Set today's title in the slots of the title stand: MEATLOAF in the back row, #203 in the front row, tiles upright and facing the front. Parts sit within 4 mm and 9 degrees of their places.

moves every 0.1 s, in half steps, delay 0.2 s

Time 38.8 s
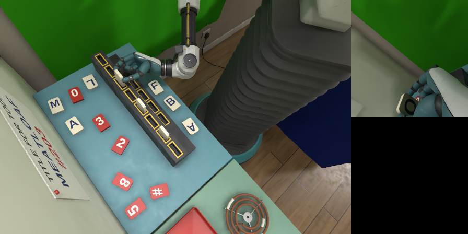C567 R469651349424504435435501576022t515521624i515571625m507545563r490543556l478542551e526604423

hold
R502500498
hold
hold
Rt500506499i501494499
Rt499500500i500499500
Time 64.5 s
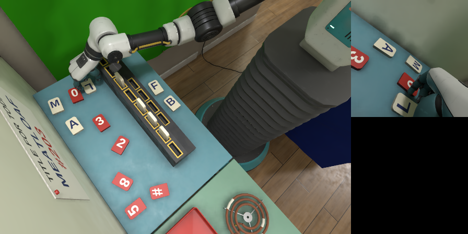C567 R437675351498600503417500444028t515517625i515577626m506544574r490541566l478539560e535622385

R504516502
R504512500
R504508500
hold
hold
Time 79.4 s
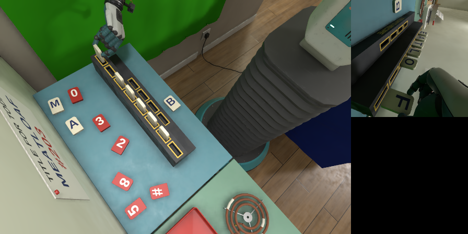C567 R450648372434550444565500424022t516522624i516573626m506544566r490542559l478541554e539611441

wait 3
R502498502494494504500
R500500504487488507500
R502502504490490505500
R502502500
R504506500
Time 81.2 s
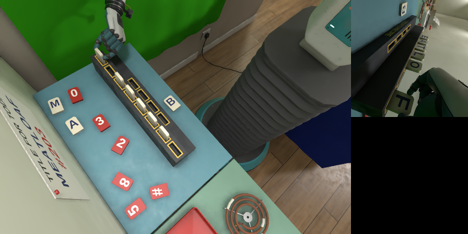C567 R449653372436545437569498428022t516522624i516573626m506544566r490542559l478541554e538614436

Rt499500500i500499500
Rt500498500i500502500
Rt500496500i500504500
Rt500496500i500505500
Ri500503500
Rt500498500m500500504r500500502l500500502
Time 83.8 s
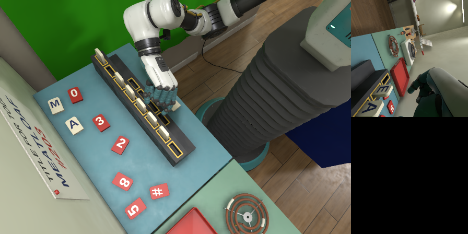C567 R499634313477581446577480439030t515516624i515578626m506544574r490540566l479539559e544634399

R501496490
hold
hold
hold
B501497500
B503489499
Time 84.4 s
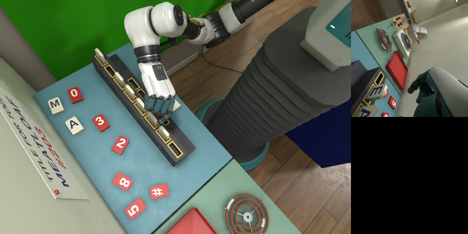C567 R499634309478585451567476430030t515516624i515578626m506544574r490540566l479539559e546635390

B506478499
B509466500
B512455500
B514447499
B516443499
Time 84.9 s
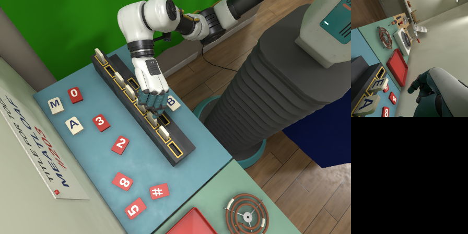C567 R492634314478584451567477429030t515516624i515578626m506544574r490540566l479539559e538635395

B516441499
B516441500
B515444500
B514450499
B511457499
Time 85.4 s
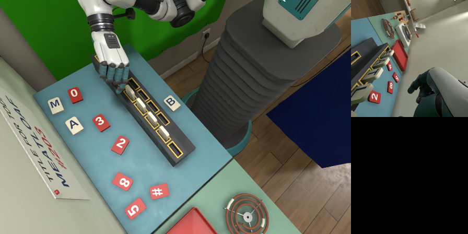C567 R465634332478584451567476429030t515516624i515578626m506544574r490540566l479539559e512635412

B509467500
R508494497 B506478500
B503490500
hold
hold
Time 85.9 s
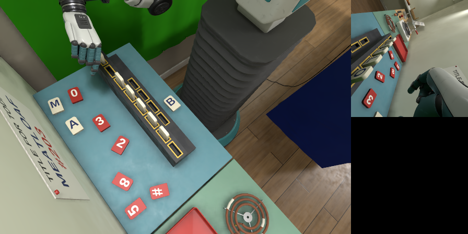C567 R447634344478584451567476429030t515516624i515578626m506544574r490540566l479539559e495635424

hold
hold
hold
hold
hold
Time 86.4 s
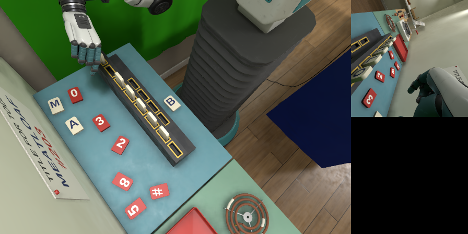C567 R447634343478584451567477429030t515516624i515578626m506544574r490540566l479539559e494635424

hold
hold
hold
R497502488503512490500
R492508475507524481500
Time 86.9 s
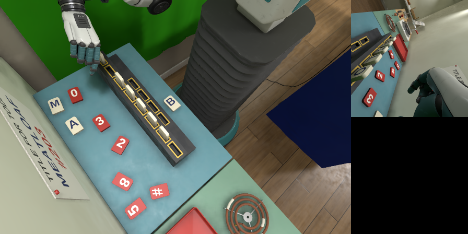C567 R447634344478584451567476429030t515516624i515578626m506544574r490540566l479539559e494635424

R485522465510538469500
R481536464513548463500
R478554466517554457500
R480562470519556455500
R480568472519558455500
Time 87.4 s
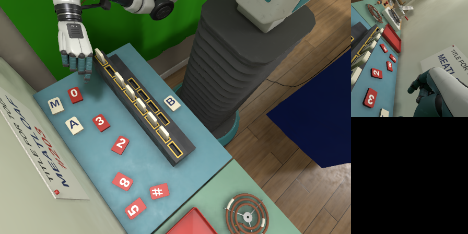C567 R444639338485591461543471415030t515516624i515578626m506544574r490540566l479539559e496635417

R482572475519558457500
R482572475519558459500
R482572473519560461500
R480566468519564465500
R475560464518566469500
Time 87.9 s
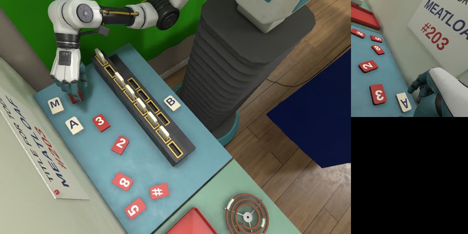C567 R439657332508597479488480403030t515516624i515578626m506544574r490540566l479539559e501635406

R467546455514566477500
R460530451509562485500
R461516453502550494500
R467510461500536500500
R478510474498522504500
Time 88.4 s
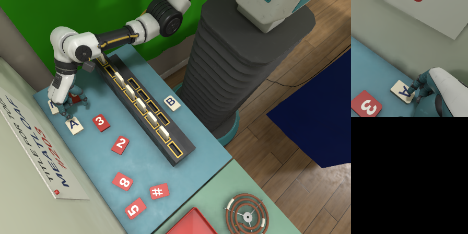C567 R433670324522596483441499420030t515516624i515578626m506544574r490540566l479539559e502629393

R487512487
R496510496500504502500
hold
hold
hold
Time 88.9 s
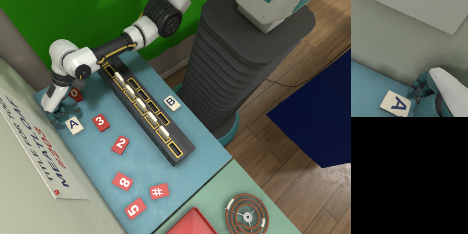C567 R426674317519596478424500435030t515516624i515578626m506544574r490540566l479539559e501624388

R504496500
R504502500t500499500
R504514502
R504522502
R504520502500502502500
R502512500
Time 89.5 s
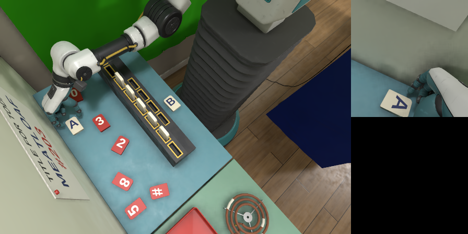C567 R426677317519596478424500435030t515515624i515578626m506544574r490540566l479539559e501624388

R504506500
R502500500
hold
hold
hold
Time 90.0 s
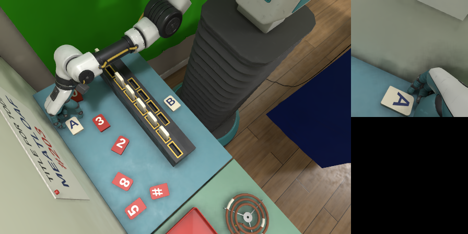C567 R426680317518596478423500436030t515515624i515578626m506544574r490540566l479539559e502624388

Rt500505500i500494499
hold
Rt500505500i500495500
Rt500504500i500496500
Rt500499500i500499500
Rt500503499i500497499
Rt500508499i500493499m500500497r500500498l500500498
Rt501512498i501490498r500500497
R504486500500498500500m500500497l501500497
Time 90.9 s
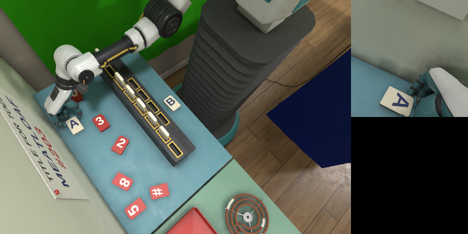C567 R426680317518596478423500436023t515519624i515572625m506544574r490540566l479539559e502624388

R506466502t500511498i501489498m500500497r500500497
R509452509498492506500m500500497r500500497l501501497
R517456519495482516500m500500497
R522464532494470526500t501511498m500500497r499500497l500500498
R523466538491464535500m500500497l500500498
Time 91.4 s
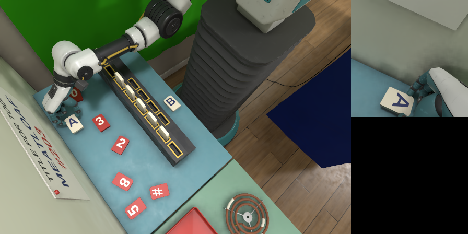C567 R427675317518596477425498434021t515521624i515571625m506544569r491540562l479539556e503626389

R521460544491462543500m500500497r500501497l500500498
R518456548490462551500
R518448552492462558500m500501498l500501499
R520446556491462564500
R526440558493462568500r499501499l500501499
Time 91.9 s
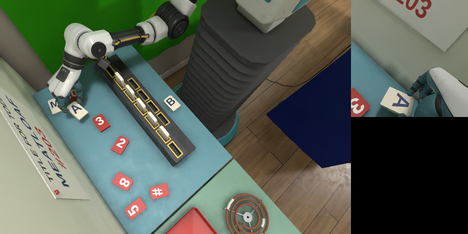C567 R430666327493596473451473417021t515521624i515571625m506544565r490541558l479540552e510639402

R530438558497464570500
R536440557499466570500
R542444555501468570500r500501499l500501499
R550448556503468570500
R558454555505468571500
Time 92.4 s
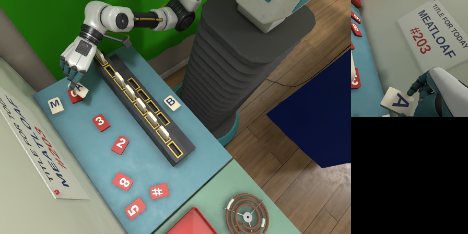C567 R435651340452578461501456410022t515521624i515571625m506545563r490542557l478541551e518649422

R570466557509466571500
R578482556511466569500
R578502550513466561500
R567524541515470547500
R548536530514478533500
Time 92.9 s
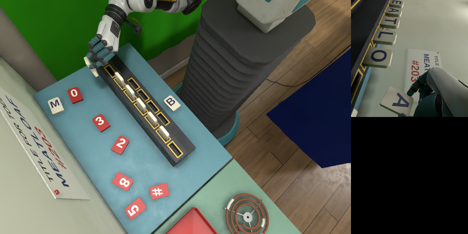C567 R449640354427543447548477415022t515521624i515571625m506545563r490542556l478542551e526651450

R525540516511486519500
R510530505507492509500
hold
R500502498
hold
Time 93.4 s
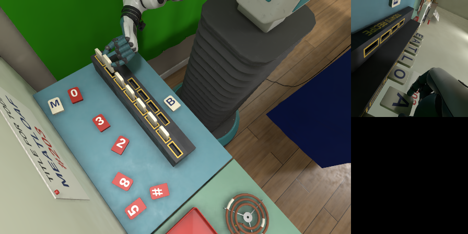C567 R460646361427529438565499424022t515521624i515571625m506545563r490542556l478542551e531647465

hold
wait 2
R500500496
R498500496
hold
hold
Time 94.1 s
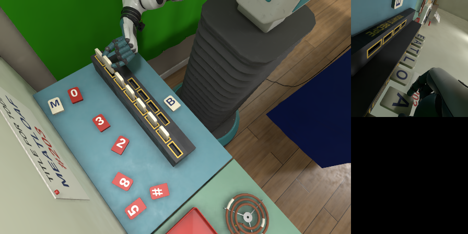C567 R460648360428529437565500424022t515521624i515571625m506545563r490542556l478542551e531647465

hold
R504502498
R504506498502500500500
R504514500
R502518500
R502520498
R502518498
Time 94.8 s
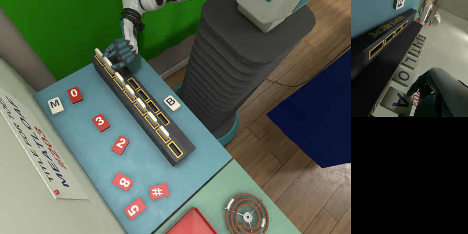C567 R460649360428529438565500424022t515521624i515571625m506545563r490542556l478542551e532647464

R502512498
R502506498
hold
hold
Rt501509499i501492499r500501500
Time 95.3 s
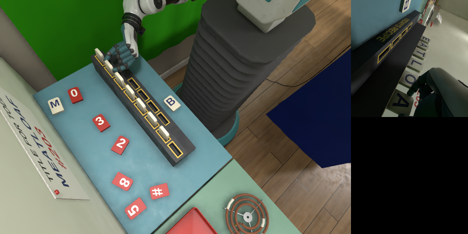C567 R460654360428530438565501424022t515521624i515571625m506545563r490542556l478542551e533648464

Rt500503500i500497500r500501500
Rt500499500i500501500r500499500
Rt500497500i500503500r500499500
R500498498t500497500i500504500
hold
Rm500499503r500499502l500499501
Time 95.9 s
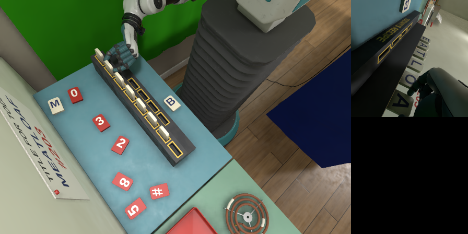C567 R460654360428530438565501424025t515519624i515573625m506545563r490542556l478542550e533648464

Ri500501500m500499506r500499504l501498505
R504496500m500499507l500499504
R515480509m500500506r500499506l501498504
R523462514496504498500m500500505l500499504
R502438500489512485500r500500504l501499504
